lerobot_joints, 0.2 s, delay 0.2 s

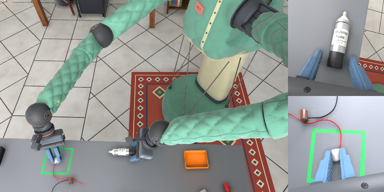R joints 72 2 -60 51 -108 73 -31, 1025 169 17, 17 47 -87, 94 -33 0, 15. L joints -49 133 23 116 -96 21 30, 754 313 21, 41 -28 -87, -57 -82 0, 52. Torso joints 568. Camera 899 625 933, -30 -47 -83, -84 55 -1
{"right_j1.pos": 71.6, "right_j2.pos": 2.3, "right_j3.pos": -60.4, "right_j4.pos": 50.7, "right_j5.pos": -107.8, "right_j6.pos": 72.6, "right_j7.pos": -31.0, "right_grip.pos": 14, "left_j1.pos": -48.7, "left_j2.pos": 132.6, "left_j3.pos": 23.0, "left_j4.pos": 116.4, "left_j5.pos": -96.3, "left_j6.pos": 21.4, "left_j7.pos": 29.9, "left_grip.pos": 47, "t1.pos": 567.6}

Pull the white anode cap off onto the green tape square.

{"right_j1.pos": 71.6, "right_j2.pos": 2.2, "right_j3.pos": -60.4, "right_j4.pos": 50.5, "right_j5.pos": -107.8, "right_j6.pos": 72.6, "right_j7.pos": -31.1, "right_grip.pos": 33, "left_j1.pos": -48.7, "left_j2.pos": 132.6, "left_j3.pos": 23.0, "left_j4.pos": 116.3, "left_j5.pos": -96.3, "left_j6.pos": 21.4, "left_j7.pos": 29.8, "left_grip.pos": 47, "t1.pos": 567.6}
